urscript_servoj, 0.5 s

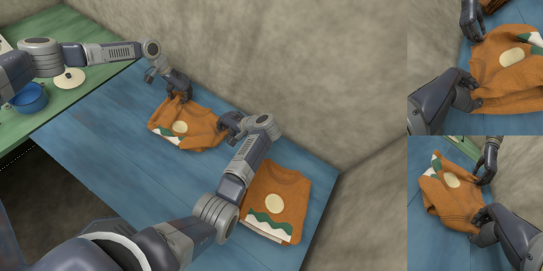R joints 11 51 -23 40 58 -74 -74, 624 -107 797, 3 9 -100, 32 94 10, 22, tips 15 28 124, 21 66 125, 4 64 125, -12 65 121, -28 66 110. L joints 26 69 -85 45 100 -54 -55, 631 129 805, -1 3 -100, -46 89 3, 28, tips 15 -25 125, 21 -68 126, 4 -69 125, -13 -70 121, -27 -72 109. Torso joints 562. Base. Camera 145 -267 1531, 48 24 -84, 59 -80 11
servoj([0.1991, 0.8855, -0.4006, 0.7062, 1.0177, -1.2990, -1.2976]) # right
rq_move(197) # right
set_thumb([0.015, 0.028, 0.124]) # right
set_index([0.021, 0.066, 0.125]) # right
set_middle([0.004, 0.064, 0.125]) # right
set_ring([-0.012, 0.065, 0.121]) # right
set_little([-0.028, 0.066, 0.110]) # right
servoj([0.4489, 1.1964, -1.4862, 0.7793, 1.7434, -0.9470, -0.9530]) # left
rq_move(181) # left
set_thumb([0.015, -0.025, 0.125]) # left
set_index([0.021, -0.068, 0.126]) # left
set_middle([0.004, -0.069, 0.125]) # left
set_ring([-0.013, -0.070, 0.121]) # left
set_little([-0.027, -0.072, 0.109]) # left
set_torso([0.562])
set_base([0.000, 0.000, 0.0000])

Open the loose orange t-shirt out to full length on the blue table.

servoj([0.1831, 0.8930, -0.3964, 0.6843, 1.0234, -1.2864, -1.2999]) # right
rq_move(231) # right
set_thumb([0.015, 0.035, 0.124]) # right
set_index([0.021, 0.058, 0.125]) # right
set_middle([0.004, 0.057, 0.125]) # right
set_ring([-0.012, 0.057, 0.121]) # right
set_little([-0.027, 0.054, 0.110]) # right
servoj([0.4691, 1.1931, -1.4861, 0.7943, 1.7390, -0.9521, -0.9565]) # left
rq_move(227) # left
set_thumb([0.015, -0.034, 0.125]) # left
set_index([0.021, -0.056, 0.126]) # left
set_middle([0.004, -0.060, 0.125]) # left
set_ring([-0.013, -0.063, 0.121]) # left
set_little([-0.028, -0.063, 0.109]) # left
set_base([0.000, 0.000, 0.0003])
